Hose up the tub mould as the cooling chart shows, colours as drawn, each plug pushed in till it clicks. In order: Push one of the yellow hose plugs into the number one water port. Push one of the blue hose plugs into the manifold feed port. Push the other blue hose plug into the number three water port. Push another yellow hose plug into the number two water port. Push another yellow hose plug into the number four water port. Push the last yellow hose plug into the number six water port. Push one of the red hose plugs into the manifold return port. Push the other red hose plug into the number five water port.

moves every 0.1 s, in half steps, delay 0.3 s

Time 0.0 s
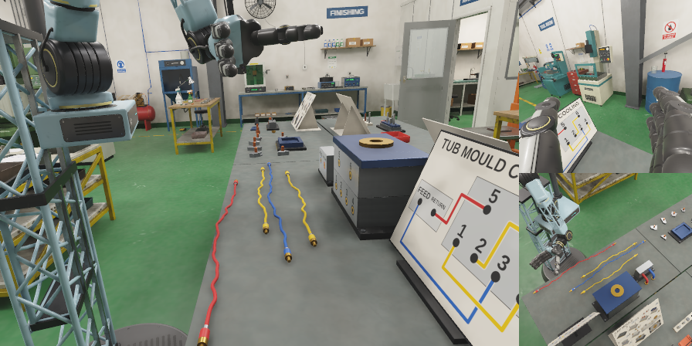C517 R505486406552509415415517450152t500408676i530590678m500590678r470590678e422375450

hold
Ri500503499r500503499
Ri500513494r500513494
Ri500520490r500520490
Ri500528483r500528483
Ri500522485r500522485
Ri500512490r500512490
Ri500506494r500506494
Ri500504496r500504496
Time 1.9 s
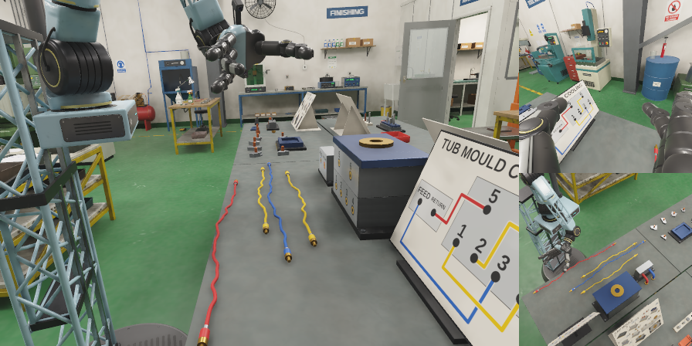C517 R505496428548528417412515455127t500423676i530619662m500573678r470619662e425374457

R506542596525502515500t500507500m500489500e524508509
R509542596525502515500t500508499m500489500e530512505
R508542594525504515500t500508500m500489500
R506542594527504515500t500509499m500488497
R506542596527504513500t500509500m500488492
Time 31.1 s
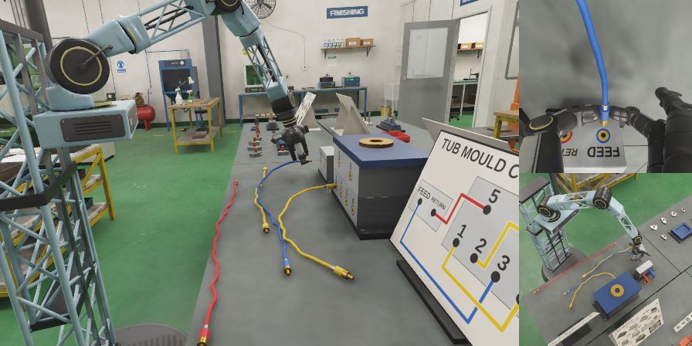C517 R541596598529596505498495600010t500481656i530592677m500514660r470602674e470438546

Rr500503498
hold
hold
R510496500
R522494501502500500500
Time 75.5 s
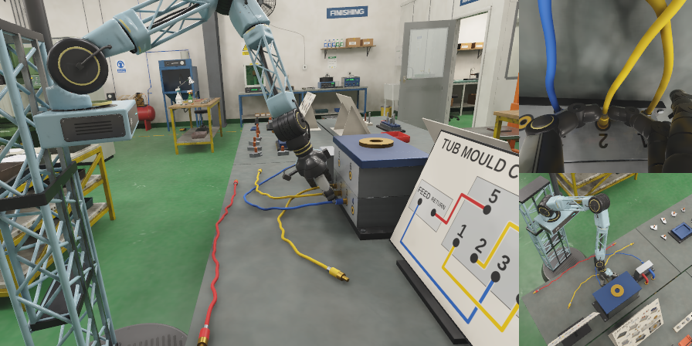C517 R551601507546588507494495600013t500480657i530617664m500517659r470616665e477436535

R480474499t500498500i500502498m500502500
R464456494t500497500r500504496
R451442484500504500500
R444442463500512502500
R447450440500520504500
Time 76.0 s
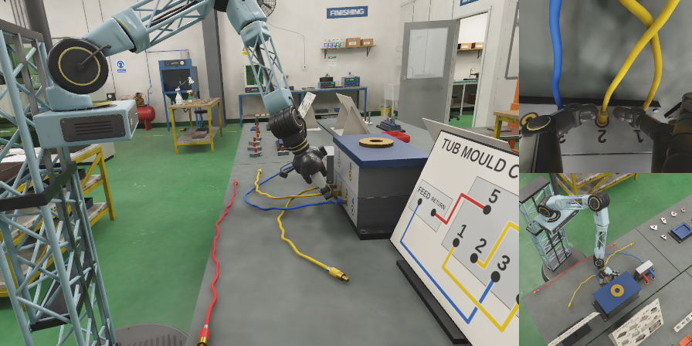C517 R547596507546588507494495600024t500475658i530624657m500523660r470621660e474431535

R456466420500526504500
R464480408500528504500
R469492403500530506500
R475498399500532506500
R479500397500532506500
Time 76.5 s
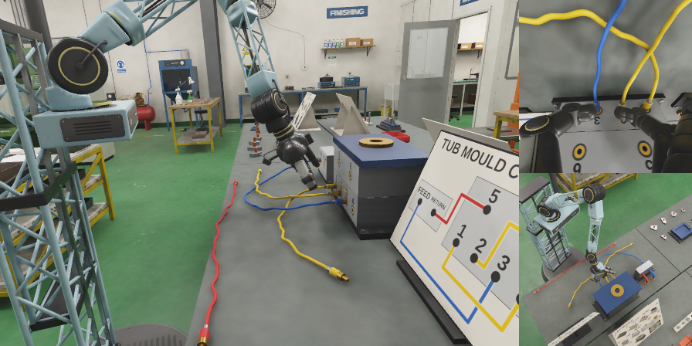C517 R534584491545589500511495599026t500474658i530625657m500524660r470622660e469419529

R483500397500532506500
R489500396502532504500
R491502396502532504500e523498431
R495504396502532504500
R499506396502534506500
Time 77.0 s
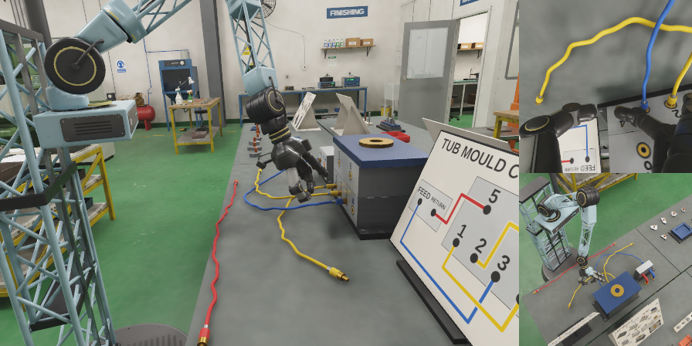C517 R529584464539591488540495592026t500474658i530625657m500524660r470622660e475416512

R503506396502534506500
R507508396502532504500
R509516399502530504500
R509526403502530504500
R512542419502526502500
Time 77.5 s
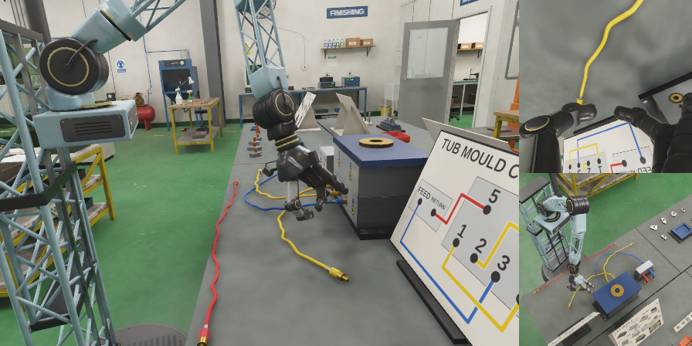C517 R530586433530593479567495574026t500474658i530625657m500524660r470622660e480416489

R513556443502518500500
R513554471502508500500
R510542490
R506522498500500500500
R502510502
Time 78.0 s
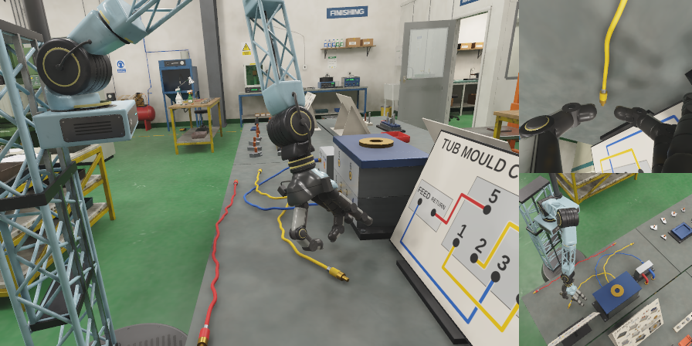C517 R533597418524594476579495561026t500474658i530625657m500524660r470622660e487426470

hold
hold
hold
hold
R502506496
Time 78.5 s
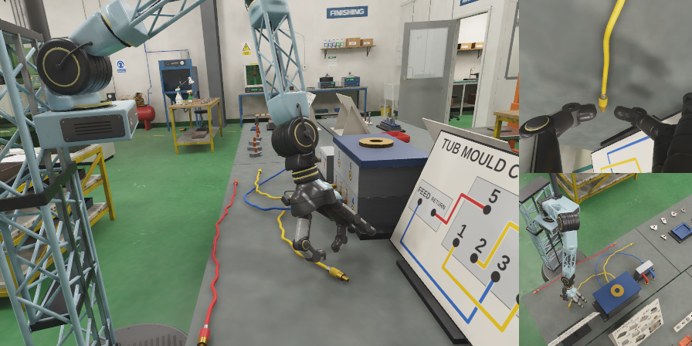C517 R533601418524594476579495561026t500474658i530625657m500524660r470622660e489429470

R506514490500502498500
R509524484
R511530483500502500500
R509536486
R506536492
R502530498
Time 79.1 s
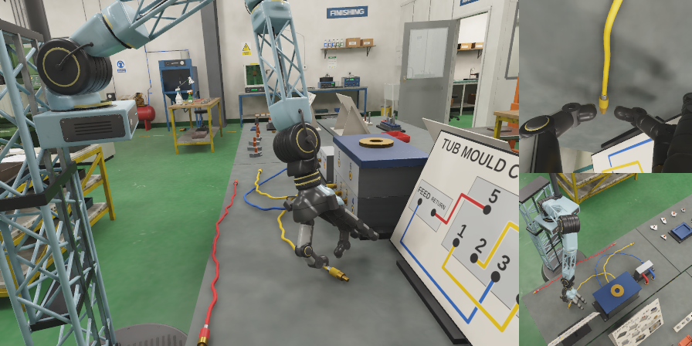C517 R535605415524594476580495560026t500474658i530625657m500524660r470622660e491433468

R502520500
R500510500
hold
Rt500499501
R500504500500500498500
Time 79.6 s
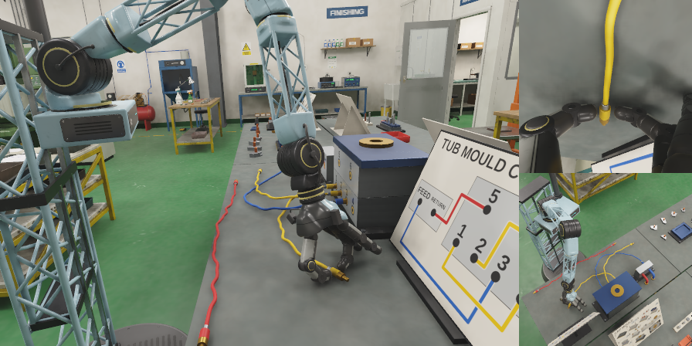C517 R536611414524594476580495560026t500475657i530625657m500524660r470622660e494439468

Rt500498502
hold
hold
R500512500
R500518500t500500502m500498500r500503497
R500518502t500503502m500495500
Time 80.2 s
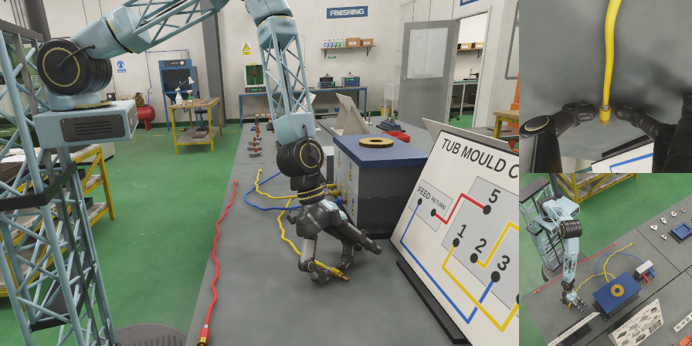C517 R536611414525594475580495560026t500474657i530625657m500524660r470622660e494440469

hold
Rm500496500
Rm500496500
Rm500496501
Rt500502503m500496501
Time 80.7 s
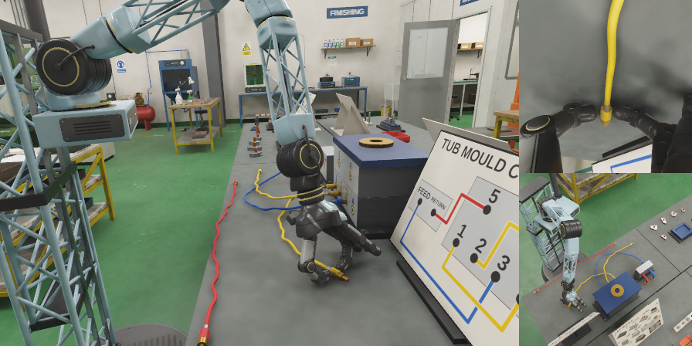C517 R536612413524594475580495560019t500477655i530625656m500520659r470621661e494440469

Rm500496501
Rt500501501i500498502m500495498r500503497
Rt500509496i500493506m500482489r500500499
Rt500517491i500493506m500471479r500497503
Rt500519490i500493506m500470477r500494504
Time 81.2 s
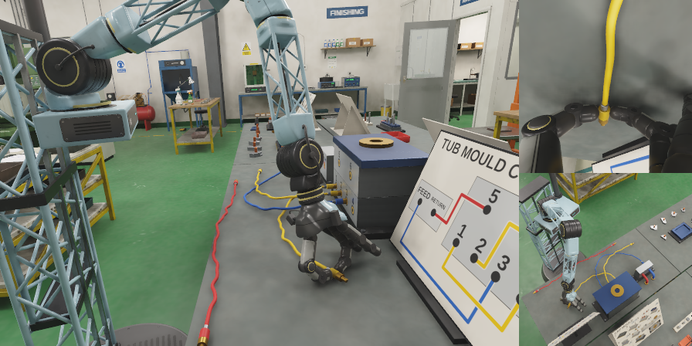C517 R536611413524594475580495560014t500478656i530625656m500516660r470621661e494440469

Rt500520490i500493506m500469478r500494504
Ri500493506r500493505
Ri500493506r500492505
Ri500493506r500492505
Ri500492506r500493504
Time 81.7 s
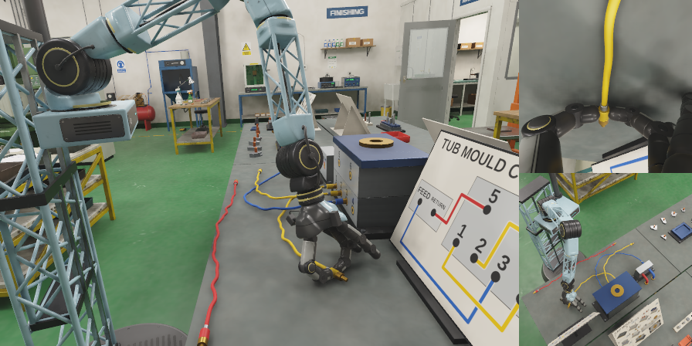C517 R536612413525594476580494560010t500480654i530623658m500513658r470613667e494440468

Rr500493504
R500512502
R500498502i500492506r500495502
R500480504496500500500
R498456504492500498500i500492506r500497501
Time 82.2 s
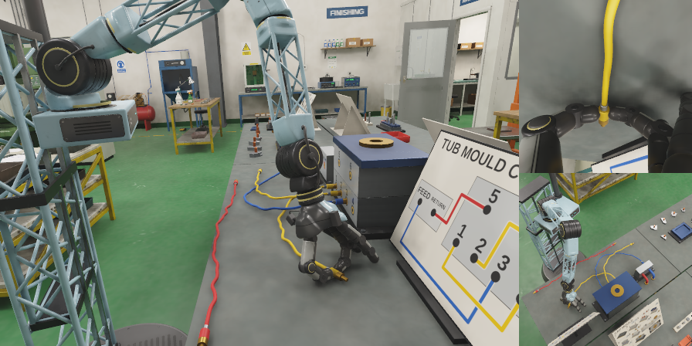C517 R536612414525594476580494560010t500480655i530622659m500513658r470602673e494440468

R499438512492496496500i500492506r500496502
R495430530492486494500t500517491i500492505m500472481r500495502
R492432548492476494500t500514493i500492505m500476485r500495502
R491448568494468496500t500510495i500492505m500481489r500494502
R492466576498464498500t500511495i500492505m500480488r500498501
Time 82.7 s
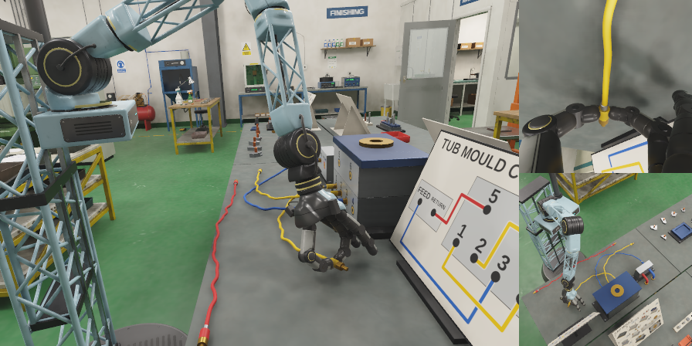C517 R536600416529592473577494564010t500480656i530610668m500513659r470595676e491432479

R489484575500462500500t500514493i500492504m500477485r500501500
R490492577500460500500t500516491i500492504m500474482e489494557
R490496579500460500500t500518490i500494503m500471480r500502499e491500555
R490496579500462502500t500520488i500496502m500469477
R490496575500462502500r500501499
